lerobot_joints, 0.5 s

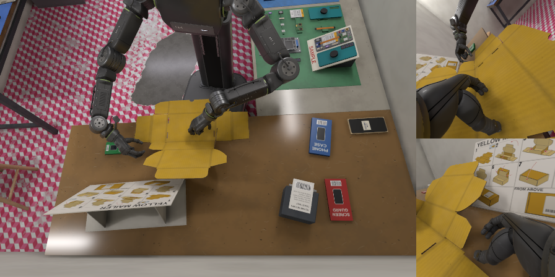R joints 63 24 -60 39 116 -61 -21, 646 -125 23, -33 62 -71, 89 46 0, 32, tips 13 17 105, 20 62 105, 5 62 105, -8 34 56, -18 33 51. L joints 50 47 -63 109 61 -55 -9, 506 114 15, 13 5 -99, -48 88 -2, 61, tips 12 -2 104, 19 -75 105, 6 -76 105, -8 -34 55, -18 -33 50. Torso joints 659. Base. Camera 935 374 1089, -34 -19 -92, -25 96 -11
{"right_j1.pos": 62.7, "right_j2.pos": 24.5, "right_j3.pos": -60.3, "right_j4.pos": 39.4, "right_j5.pos": 115.9, "right_j6.pos": -60.6, "right_j7.pos": -20.6, "right_grip.pos": 40, "right_thumb_x.pos": 12.6, "right_thumb_y.pos": 17.2, "right_thumb_z.pos": 104.6, "right_index_x.pos": 20.2, "right_index_y.pos": 62.1, "right_index_z.pos": 105.1, "right_middle_x.pos": 5.4, "right_middle_y.pos": 61.8, "right_middle_z.pos": 105.5, "right_ring_x.pos": -8.5, "right_ring_y.pos": 33.6, "right_ring_z.pos": 56.0, "right_little_x.pos": -17.6, "right_little_y.pos": 32.6, "right_little_z.pos": 50.5, "left_j1.pos": 50.3, "left_j2.pos": 47.2, "left_j3.pos": -63.4, "left_j4.pos": 108.7, "left_j5.pos": 61.3, "left_j6.pos": -55.1, "left_j7.pos": -8.6, "left_grip.pos": 76, "left_thumb_x.pos": 11.7, "left_thumb_y.pos": -1.9, "left_thumb_z.pos": 104.1, "left_index_x.pos": 19.1, "left_index_y.pos": -75.0, "left_index_z.pos": 105.1, "left_middle_x.pos": 5.6, "left_middle_y.pos": -75.8, "left_middle_z.pos": 105.2, "left_ring_x.pos": -8.1, "left_ring_y.pos": -34.0, "left_ring_z.pos": 55.2, "left_little_x.pos": -18.1, "left_little_y.pos": -32.9, "left_little_z.pos": 49.8, "t1.pos": 658.9, "forward.pos": 0.0, "left.pos": 0.0, "turn_left.pos": 0.0}

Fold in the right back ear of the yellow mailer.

{"right_j1.pos": 58.9, "right_j2.pos": 35.1, "right_j3.pos": -64.0, "right_j4.pos": 68.0, "right_j5.pos": 108.3, "right_j6.pos": -51.1, "right_j7.pos": -5.5, "right_grip.pos": 40, "right_thumb_x.pos": 12.7, "right_thumb_y.pos": 17.5, "right_thumb_z.pos": 104.6, "right_index_x.pos": 19.6, "right_index_y.pos": 62.1, "right_index_z.pos": 105.9, "right_middle_x.pos": 5.4, "right_middle_y.pos": 61.1, "right_middle_z.pos": 105.5, "right_ring_x.pos": -8.5, "right_ring_y.pos": 33.6, "right_ring_z.pos": 56.0, "right_little_x.pos": -18.1, "right_little_y.pos": 32.6, "right_little_z.pos": 50.7, "left_j1.pos": 49.7, "left_j2.pos": 46.6, "left_j3.pos": -63.9, "left_j4.pos": 107.8, "left_j5.pos": 60.7, "left_j6.pos": -54.6, "left_j7.pos": -8.7, "left_grip.pos": 75, "left_thumb_x.pos": 14.0, "left_thumb_y.pos": -3.4, "left_thumb_z.pos": 104.9, "left_index_x.pos": 20.7, "left_index_y.pos": -76.5, "left_index_z.pos": 106.0, "left_middle_x.pos": 5.6, "left_middle_y.pos": -75.9, "left_middle_z.pos": 105.2, "left_ring_x.pos": -8.2, "left_ring_y.pos": -34.0, "left_ring_z.pos": 54.9, "left_little_x.pos": -17.6, "left_little_y.pos": -33.0, "left_little_z.pos": 49.8, "t1.pos": 658.3, "forward.pos": -0.1, "left.pos": -0.1, "turn_left.pos": 0.0}
